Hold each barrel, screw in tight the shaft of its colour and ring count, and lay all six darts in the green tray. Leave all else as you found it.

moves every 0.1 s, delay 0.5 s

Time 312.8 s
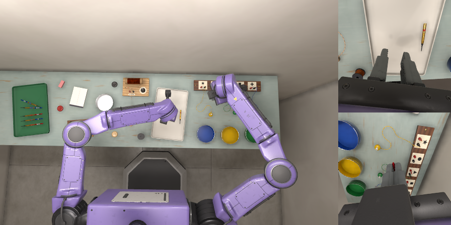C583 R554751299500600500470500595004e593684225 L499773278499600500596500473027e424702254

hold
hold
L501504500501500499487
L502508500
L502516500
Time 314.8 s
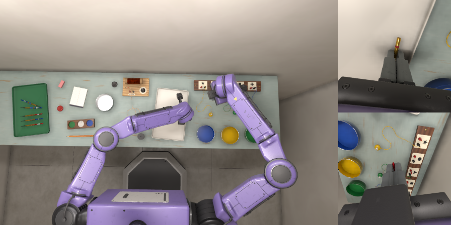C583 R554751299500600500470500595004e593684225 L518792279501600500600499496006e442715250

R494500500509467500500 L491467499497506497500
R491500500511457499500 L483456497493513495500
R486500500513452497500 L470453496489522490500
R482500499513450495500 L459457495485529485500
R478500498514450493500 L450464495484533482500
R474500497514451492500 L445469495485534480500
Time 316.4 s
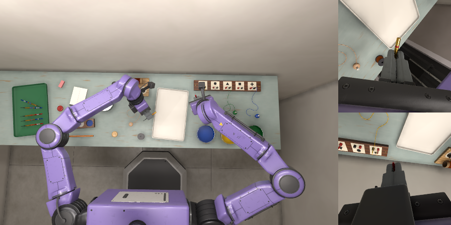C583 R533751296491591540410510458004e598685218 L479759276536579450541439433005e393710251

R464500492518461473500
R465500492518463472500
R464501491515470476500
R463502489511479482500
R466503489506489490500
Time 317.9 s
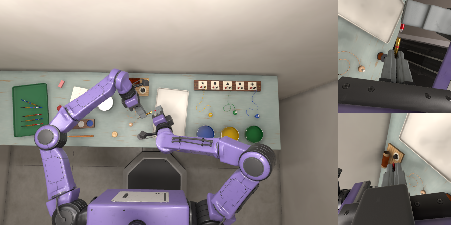C583 R491753286483569570541570441004e568667234 L475756277541569441518430431005e392712250

R497500499
R498500498
R498500498
R497501499499500500500
R498501499493502497500
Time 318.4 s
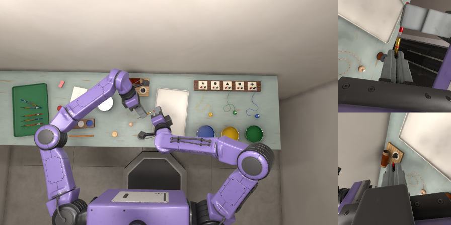C583 R490753285483569570541570441004e566667235 L475756277541569441518430431005e392712250

R499500499486503493500
R499500500481504491500
R499500500480504491500
R499500500480504492500
R500500499480504492500
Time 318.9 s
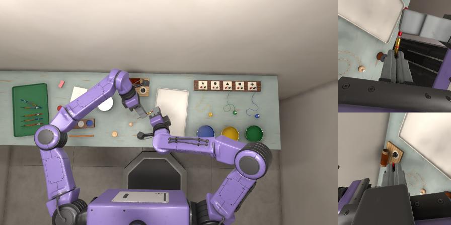C583 R489754285484569570541569441004e565667235 L474757277541569441518430431005e392712250

R500500499480504491500
R500500499481503492500
R501500500488502495500
R502499501494501498500
R503499501
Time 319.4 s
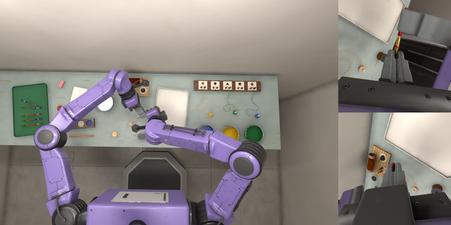C583 R488754285498587549545544422004e559665236 L474756277542570441519430431005e392712250

hold
hold
hold
R501499501501500499511
R500499500500500500500
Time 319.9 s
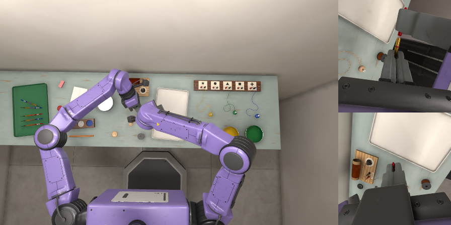C583 R489754284510596526545519413004e554666239 L474756277542569441518430431005e392712250

R499499499497499507500
R497500498492497516500
R497502498486494528500
R496503498482492536500
R497504499480491542500
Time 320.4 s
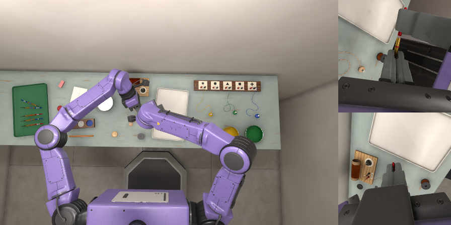C583 R489754285510596525545518412012e554666239 L475756277542569441518430431005e392712250

R496504499479491543500
R497503500479492544500
R496502500478492544500
R497500500478492544500
R497498499479492543500
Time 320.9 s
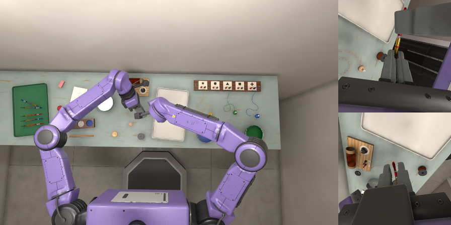C583 R487754283479597509545518412015e570677240 L474756277542569441518430431005e392712250

R497497498483493537500
R497496498490494529500
R498497498507493522500
R498498499523492519500
R499500499522495512500
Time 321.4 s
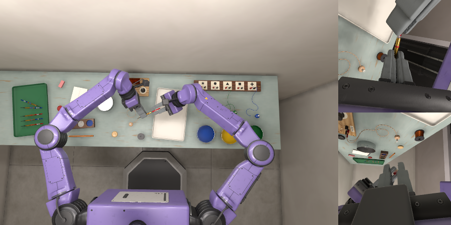C583 R486755283424558472545517412015e585707238 L475756277542569441518430431005e392712250

R500500500511498506500
hold
hold
hold
R499499499477504491485
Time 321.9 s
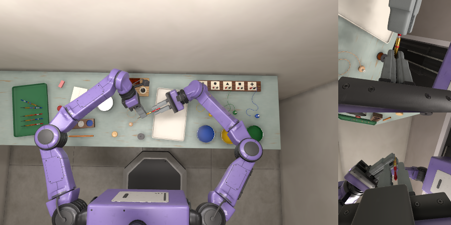C583 R485754282411519459545536418015e581723239 L474756277541569441518430431005e392712250

R500499499455509481500
R500500499441512475500
R500500500439512474500
R500500500438512474500
R500499500438511473500e498495503
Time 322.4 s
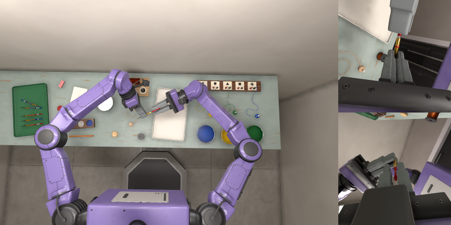C583 R485754283411518459544544422015e581724238 L475756277541569441518430431005e392712250

R500500500438511473500
R500500500438512473500e501501499
R500500500438512473500e501502499
R500500500439512473500e502502498
R500500500439511473500e500502500
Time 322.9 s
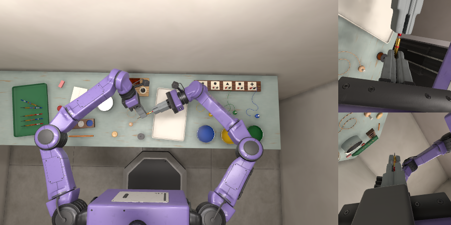C583 R485754282410516459526446420004e581719240 L475756277541569441519430431005e392712250

R500499500439512473500
R500500501438512473500e501499499
R500500500438512473500e501502499
R500500500438511473500
R500500500438512473500e501500499
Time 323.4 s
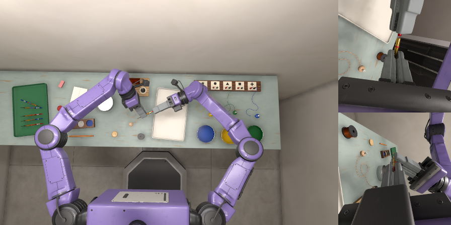C583 R485754282410516459484401496004e581719240 L475757277541569441519430431005e392712250

R500500501438512473500e500501500
R500500500439512473500e501501499
R500501500439511473500e499500501
R500500500438511473500e499500501
R500500500438512474500
